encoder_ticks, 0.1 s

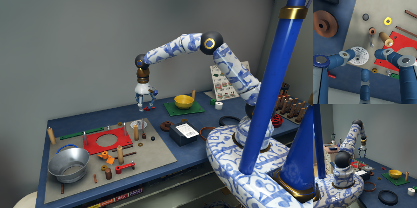R joints -37 38 10 78 -7 65 -34, 454 372 186, 0 0 -100, 14 99 0, 42, tips 0 -29 146, 25 15 147, -25 15 146. Torso joints 590. Base. Camera -411 661 686, 82 -34 -47, -39 -92 0
1627,2481,2161,2936,1972,2783,1658,42,0,-29,146,25,15,147,-25,15,146,590,0,0,2048

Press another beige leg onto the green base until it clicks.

1575,2518,2160,2905,1971,2771,1724,42,0,-28,146,25,15,147,-26,15,146,590,0,0,2048
